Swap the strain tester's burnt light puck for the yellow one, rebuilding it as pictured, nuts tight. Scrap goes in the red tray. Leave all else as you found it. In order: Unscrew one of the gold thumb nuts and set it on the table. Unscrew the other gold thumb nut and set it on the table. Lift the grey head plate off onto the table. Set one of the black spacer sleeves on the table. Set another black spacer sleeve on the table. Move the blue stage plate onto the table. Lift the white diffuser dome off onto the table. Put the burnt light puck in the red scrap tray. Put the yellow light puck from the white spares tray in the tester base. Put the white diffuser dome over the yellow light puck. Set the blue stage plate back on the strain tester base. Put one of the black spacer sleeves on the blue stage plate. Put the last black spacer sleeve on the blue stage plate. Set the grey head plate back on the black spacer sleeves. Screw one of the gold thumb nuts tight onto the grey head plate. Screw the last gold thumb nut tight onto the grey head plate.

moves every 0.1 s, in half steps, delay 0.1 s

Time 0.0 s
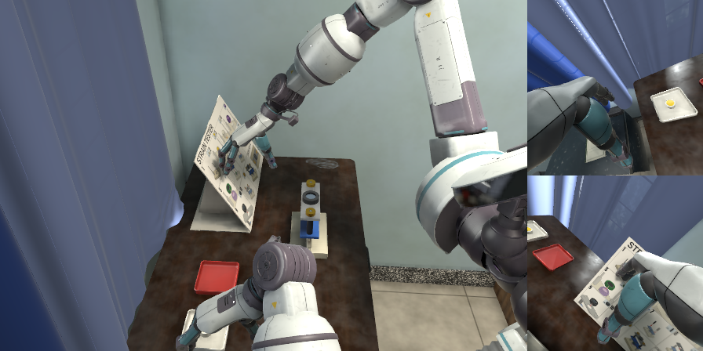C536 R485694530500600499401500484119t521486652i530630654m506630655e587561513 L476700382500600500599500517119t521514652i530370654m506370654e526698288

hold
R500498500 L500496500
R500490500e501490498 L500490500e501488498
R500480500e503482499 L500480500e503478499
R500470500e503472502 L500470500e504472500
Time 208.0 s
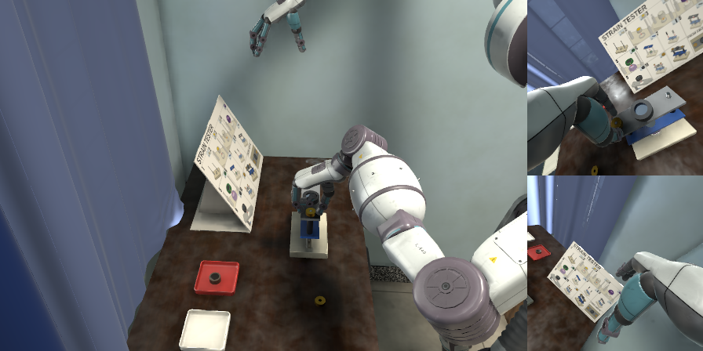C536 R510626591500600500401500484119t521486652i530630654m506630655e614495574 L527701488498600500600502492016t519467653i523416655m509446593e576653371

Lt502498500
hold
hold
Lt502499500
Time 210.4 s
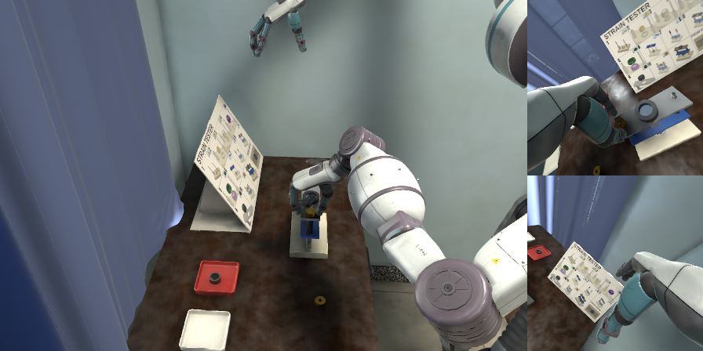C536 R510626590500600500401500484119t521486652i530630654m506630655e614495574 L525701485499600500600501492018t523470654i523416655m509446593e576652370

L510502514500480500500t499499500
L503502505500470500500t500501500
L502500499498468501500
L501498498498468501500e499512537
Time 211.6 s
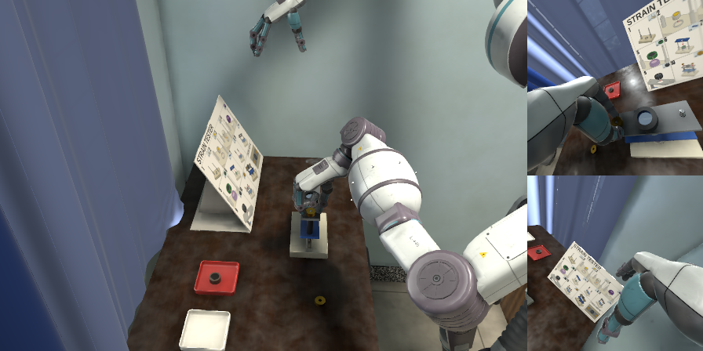C536 R510626590500600500401500484119t521486652i530630654m506630655e614495574 L527701487498600499597502524012t521465653i523421655m509446593e577659381

L500504500500538500500t503467488i506530487m500501496
L500504500500540500500t503464486i507534485m500500496
L500504500502540499500t503464486i504534485m500500496
L500504500502538499500m500500496
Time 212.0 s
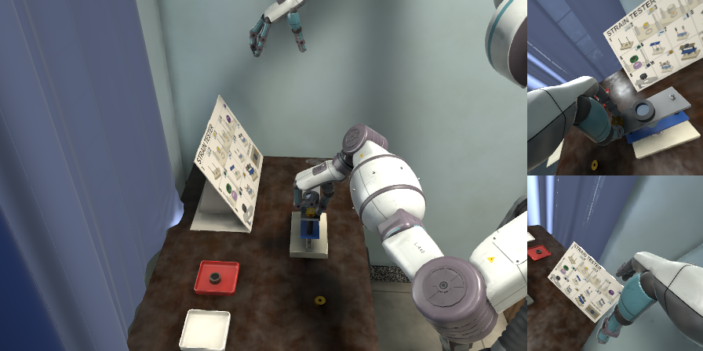C536 R510626590500600500401500484119t521486652i530630654m506630655e614495574 L527702487498600499600502496008t522463653i526423654m509446589e576655373

L499504498502538499500m500500496e497474457
L499504498502540499500m500500496
L499504498502540499500
L499504498502540499500t500464486m500500496
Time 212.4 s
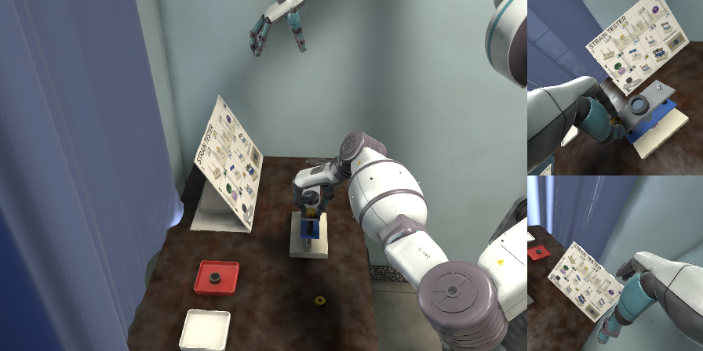C536 R510626590500600500401500484119t521486652i530630654m506630655e614495574 L527702487498600500595502468008t525463653i523423654m509446584e575649365

L497504497500538500500
L495504495499538498500e494466470
L495504495501540498500t498467487m500499498
L495504495502540499500
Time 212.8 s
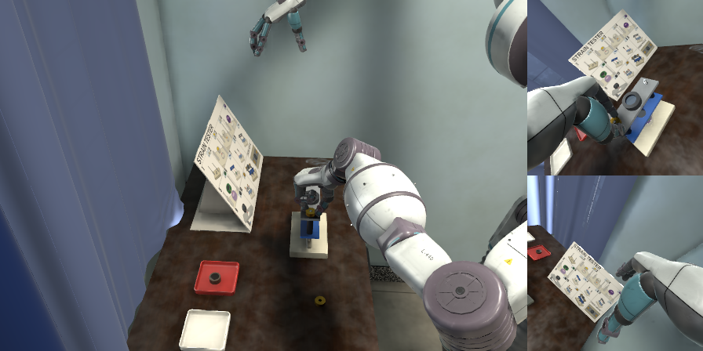C536 R510626590500600500401500484119t521486652i530630654m506630655e614495574 L527702488498600500582501442007t527461653i524423654m509446581e574644359

L495504497502538499500
L495502495502530499500t497483495i503518494
L495496497t499500500i500501500m500501501e491476490
L495496497t499500500i500499500e493484496
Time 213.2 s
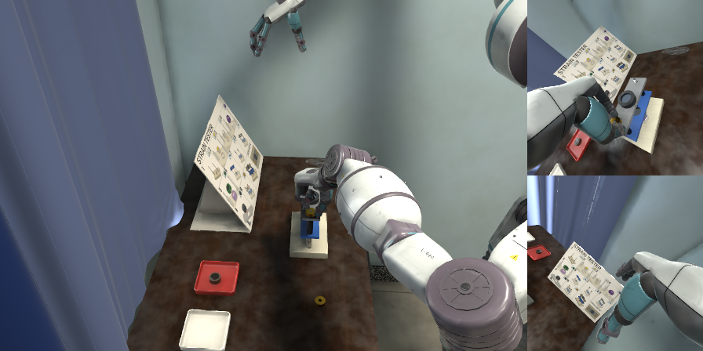C536 R510626590500600500401500484119t521486652i530630654m506630655e614495574 L527702487499600501566502425008t528462653i523422655m509445579e573638355

L496496499499502498500t499500500e498494499
Lt498500499i500500499e500498500
Li500500499
Lt498503499i499496500m500500501
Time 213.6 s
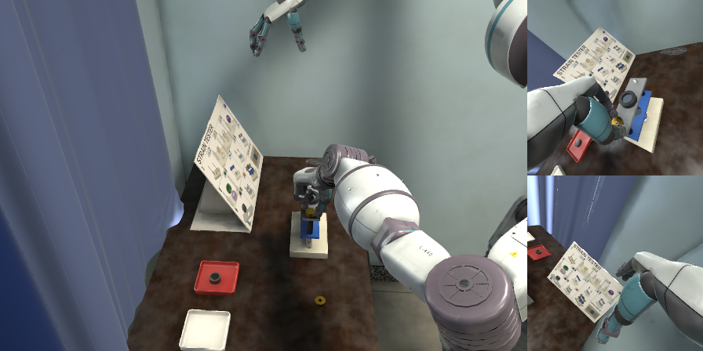C536 R510626590500600500401500484119t521486652i530630654m506630655e614495574 L527701487499600501565501424011t528465653i523421654m509446580e572636355

Lt496508500i499491500m500502504
Lt495508500m500500508
Lt496504500i500496500m500500508
Li500499500m500499507
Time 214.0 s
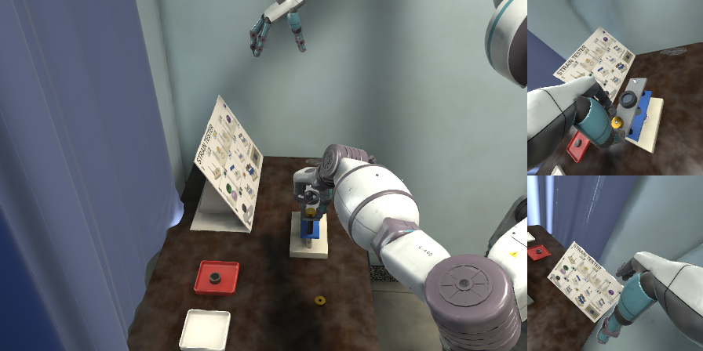C536 R510626590500600500401500484119t521486652i530630654m506630655e614495574 L527701487499600501565501424022t523472653i522413654m509447586e572636355

L502492499t499500501m500499505
L502476499m500500503
L500462494500498500500t499501500i499499500m500499502
L499454482500494500500
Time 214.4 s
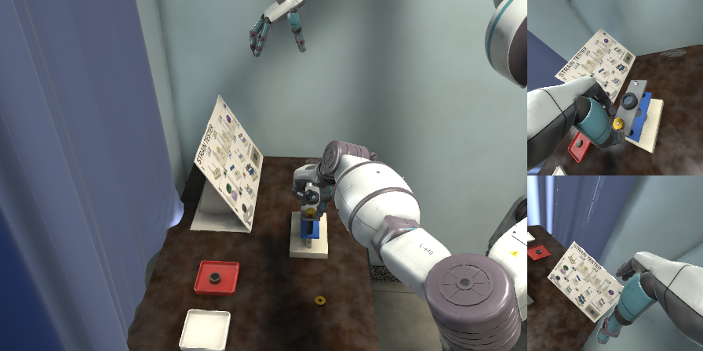C536 R510626590500600500401500484119t521486652i530630654m506630655e614495574 L527698487499600501565502424023t522472653i523412654m509446592e572635355

L501464465500486500500
L504488445500474500500e522502459
L506516434500468500500e534518456
L504532429500466500500e540528457
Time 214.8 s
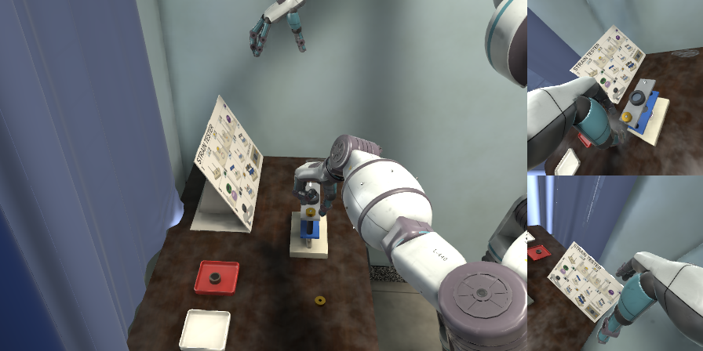C536 R510626590500600500401500484119t521486652i530630654m506630655e614495574 L528693478499600502575502434024t522473653i522411654m509446593e574633349

L504548429500468500500e545536459
L505564431498468501500e549542465
L505572433498468501500e550544469
L505572433498468501500e550544470
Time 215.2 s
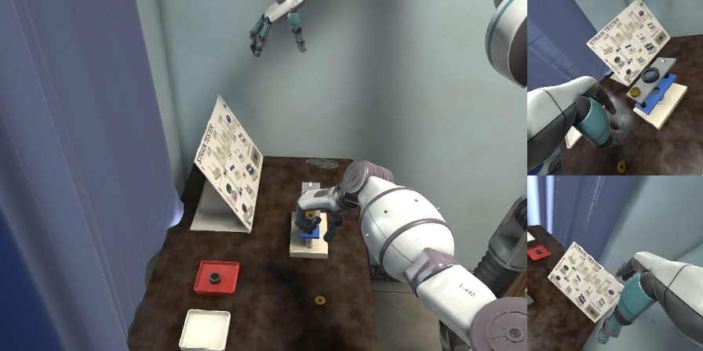C536 R510626590500600500401500484119t521486652i530630654m506630655e614495574 L529704463499600501589502454024t521473653i522411654m509446593e584640339

L507576432500468500500e551544474
L505574431500468500500e552540476
L504570435498470501500e549536481
L504562443498472501500e540532488
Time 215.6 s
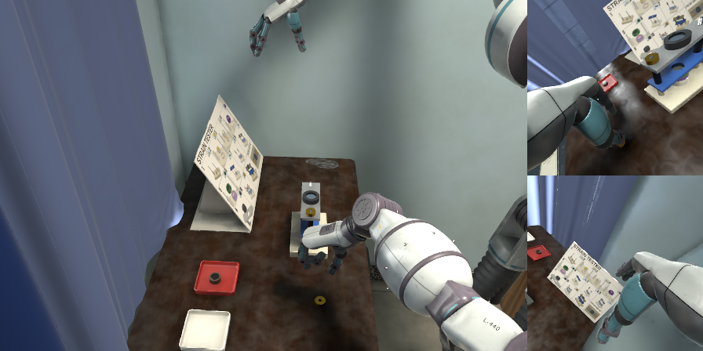C536 R510626590500600500401500484119t521486652i530630654m506630655e614495574 L530719448499600501597501477024t521473653i522411654m509446593e595649333

L503550456498478501500e530524490
L503534470498486501500
L502520483498492501500
L500510492
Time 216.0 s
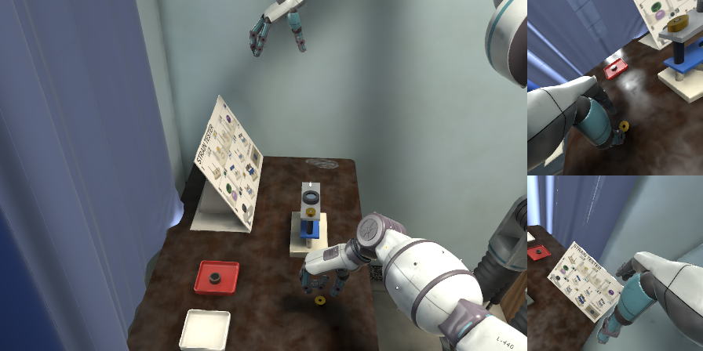C536 R510626590500600500401500484119t521486652i530630654m506630655e614495574 L531729439499600500600501491024t521473653i522411654m509446593e603654331

hold
L500500500
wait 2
L501510504
L500520508
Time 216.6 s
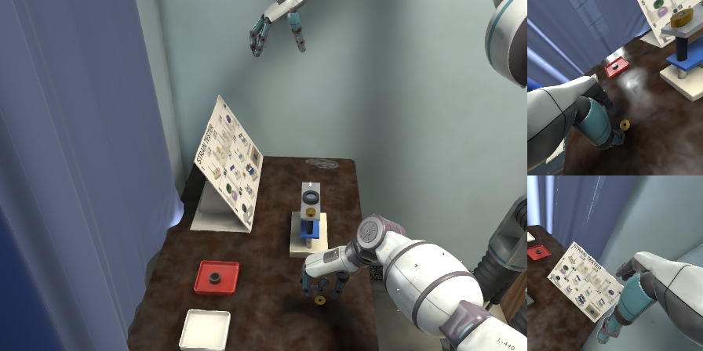C536 R510626590500600500401500484119t521486652i530630654m506630655e614495574 L531730439499600500600501491024t521473653i522411654m509446593e603655331

L500530508
L500534506t500499500
L501530502t500496500i501504500
L500522500e503504503
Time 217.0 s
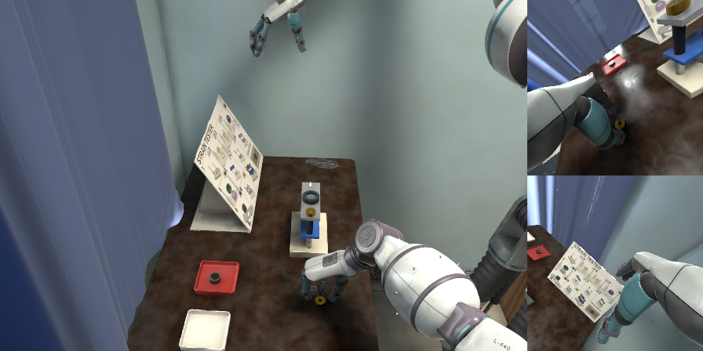C536 R510626590500600500401500484119t521486652i530630654m506630655e614495574 L531735440499600500600501491024t521473653i522411654m509446593e604658333

L500512500t500496500
L500504500t500497500i500503500
Lt500497500i500503500
Lt500497500i500503500
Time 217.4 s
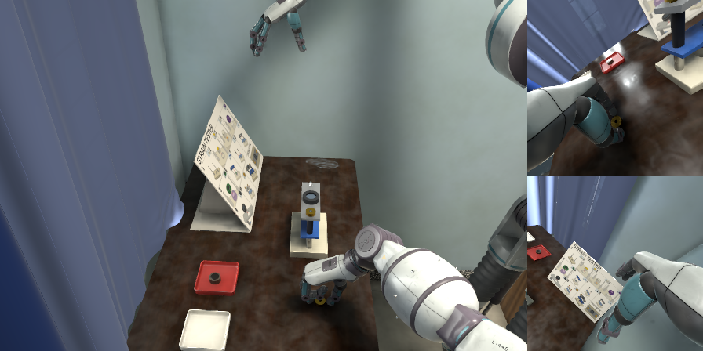C536 R510626590500600500401500484119t521486652i530630654m506630655e614495574 L531739440499600500600501491018t522468653i523415654m509445593e604659334

Li500503500
Lt499497500i500503500
Lt499497500i500503500
Lt500497500i501504500
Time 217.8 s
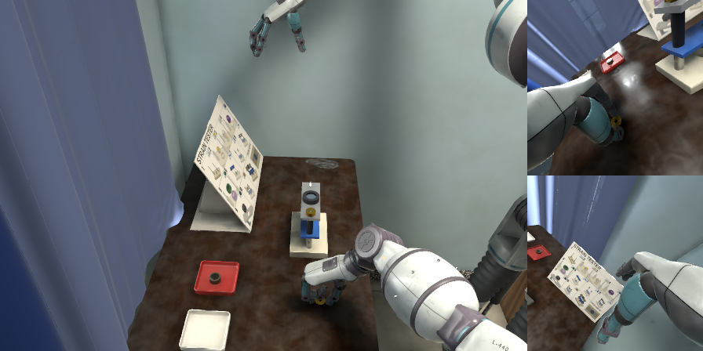C536 R510626590500600500401500484119t521486652i530630654m506630655e614495574 L531739440499600500600501491013t522465653i523419654m509445593e604659334

Lt500501500i500499500
Lt501496499i501504499m500500499
L500502500t501491498i501509498m500501496
Lt502487497i502513497
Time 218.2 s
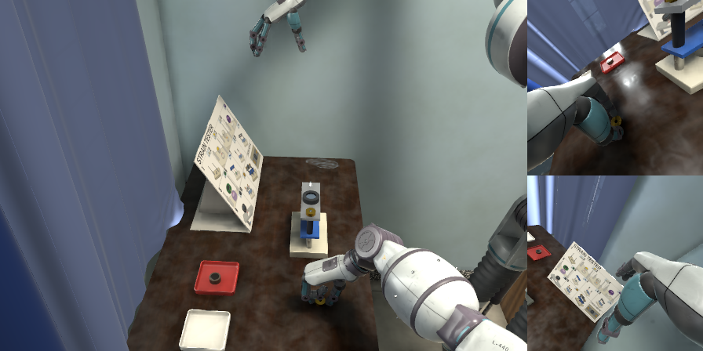C536 R510626590500600500401500484119t521486652i530630654m506630655e614495574 L531738440499600500600501491011t521464653i523420655m509445593e604659334

Lt501488497m500500496
L500498500t501487497i502512497m500500496
L500486500m500500496
L501470502m500500496
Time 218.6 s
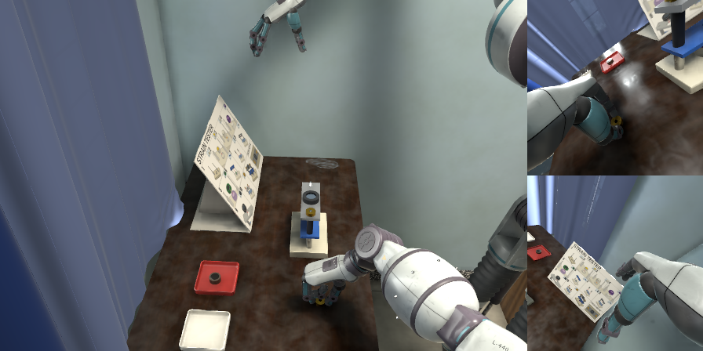C536 R510626590500600500401500484119t521486652i530630654m506630655e614495574 L531739440499600500600501491009t521463653i524422655m509446588e604659334

L499450511i501513496m500500496e486484495
L500438523e476482504
L500430541500500500500t502487497m500500496e468486519
L500428558e459490533
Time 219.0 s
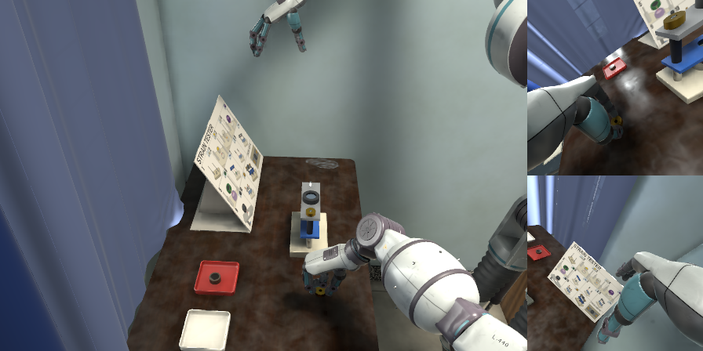C536 R510626590500600500401500484119t521486652i530630654m506630655e614495574 L531729443498600500600502492008t521463653i523422655m509446583e602656334

L501426566e454492545
L499424568m500499498e451490550
L499424568e450488554
L500426570e449488559
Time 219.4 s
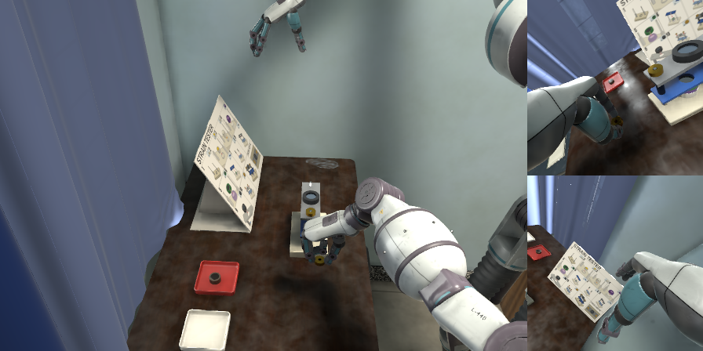C536 R510626590500600500401500484119t521486652i530630654m506630655e614495574 L531713456498600500600502492009t521463653i523422655m509446580e592654342

L501432574e451490564
L500438579e451492573
L500452587e453496582
L499466593e458498592
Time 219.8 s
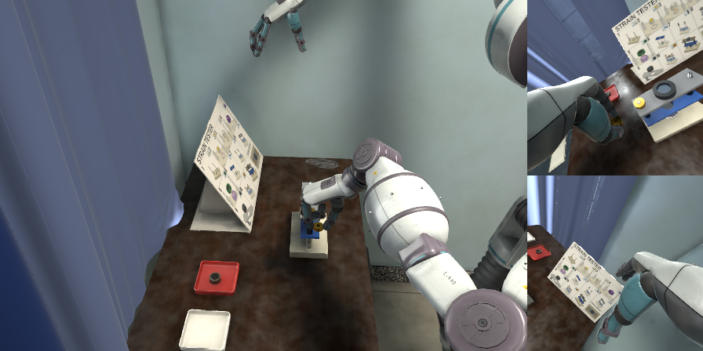C536 R510626590500600500401500484119t521486652i530630654m506630655e614495574 L531698472498600501600502492009t521463653i523422655m509445578e582652356

L499478599e465502596
L499490601e472504598
L501496601e476504599
L499496599e480502598
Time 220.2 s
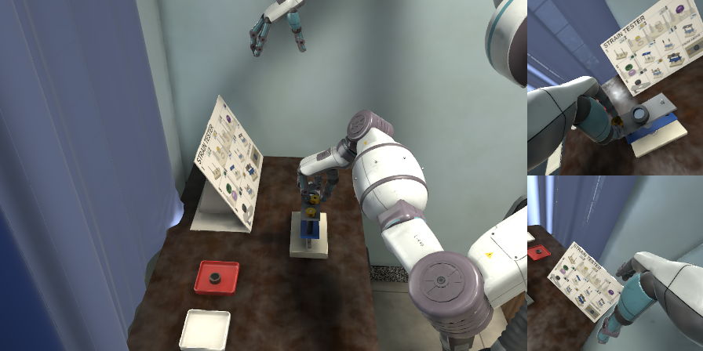C536 R510626590500600500401500484119t521486652i530630654m506630655e614495574 L530693493499600500600501492009t521463653i523422655m509445578e573652376

L498496589e486500588
L501496576e490498575
L500496556e493496553
L499498537e488484534
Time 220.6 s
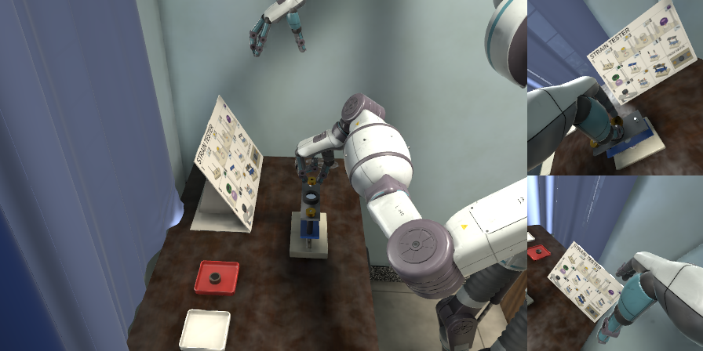C536 R510626590500600500401500484119t521486652i530630654m506630655e614495574 L530692512499600500600501492009t521463653i523422655m509445578e570652396

L501500518e489482515
L500498506e495490503
hold
hold
